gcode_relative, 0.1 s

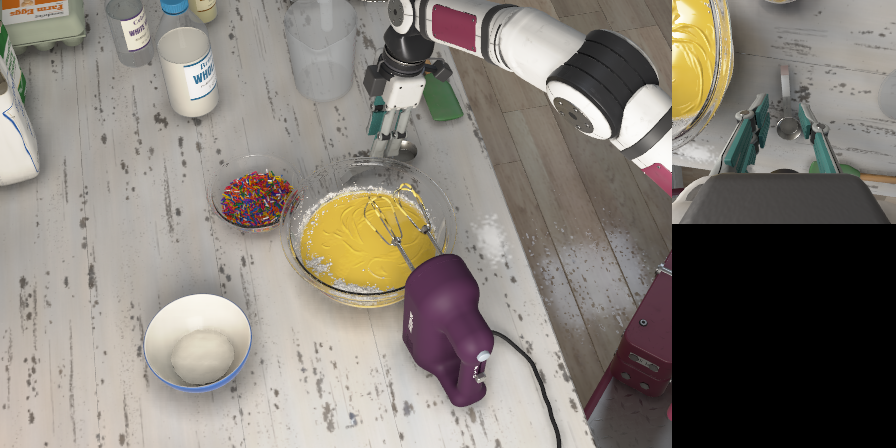R 132 -690 82, 21 -12 -97, -60 -80 -3, 38. Camera 1007 -145 1293, -47 -34 -81, -56 83 -3

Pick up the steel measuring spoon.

G91 G1 X0.3 Y-0.8 Z-2.9 A-0.3 B0.3 C0.0 S38.5
